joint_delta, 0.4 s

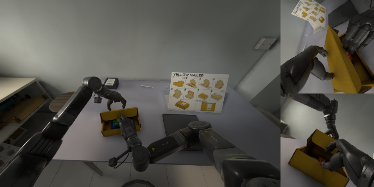R joints 53 29 -96 124 -38 -85 96, 433 2 99, 69 23 -69, 70 5 72, 37, tips 15 21 124, 23 72 125, 6 74 125, -10 40 66, -22 40 59. L joints 65 12 -44 74 69 -88 -40, 546 16 123, 0 7 -100, -11 99 7, 70, tips 13 -6 124, 22 -90 125, 6 -90 126, -10 -40 64, -22 -39 58. Torso joints 244. Base. Head -15 36. Camera 120 -22 592, 73 -20 -65, -25 -97 2

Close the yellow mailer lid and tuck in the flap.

R482500489495472498509503t500500500i501500500m500508501r500500500l500500500 L490502493507495500502501t502502500i502500500m500500500r500500501l501500501 B500500500
